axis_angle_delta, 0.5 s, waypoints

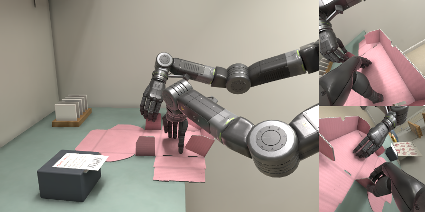R 656 -170 856, 24 2 -97, -7 100 1, 11, tips 15 34 125, 21 60 126, 4 61 125, -12 59 122, -28 63 109. L 543 -34 815, 1 -2 -100, -16 99 -2, 96, tips 16 9 123, 21 -105 124, 4 -107 125, -13 -107 122, -28 -104 103. Base. Camera 472 853 1200, 15 -95 -28, -99 -15 -1

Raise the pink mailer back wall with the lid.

right position: 0.1 -0.2 -0.1; rotation: -0.91 0.34 -0.25 0.2; gripper: 0.0; thumb: 0.0 0.8 0.0; index: 0.0 -0.9 0.0; middle: 0.0 -0.8 0.0; ring: 0.0 -0.8 -0.1; little: 0.0 -1.0 0.0
left position: -0.1 0.2 -1.1; rotation: 0.90 0.41 0.14 1.9; thumb: 0.0 -0.2 0.1; index: 0.0 0.0 0.0; middle: -0.1 -0.3 0.0; little: 0.0 -0.2 0.0
base: 0.0 0.0 0.0
